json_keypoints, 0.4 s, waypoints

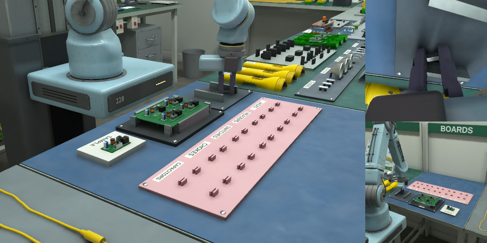R 425 101 13, 0 0 -100, -89 -46 0, 15. Base. Camera 841 -764 319, -50 78 -38, 84 54 0
{"arm": {"points": [424.4, 101.1, 132.5, 440.1, 109.1, 12.6, 409.2, 93.2, 12.5]}, "base": [0.0, 0.0, 0.000]}

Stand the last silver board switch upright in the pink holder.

{"arm": {"points": [426.4, 100.1, 145.6, 435.5, 104.8, 25.6, 417.8, 95.5, 25.5]}}
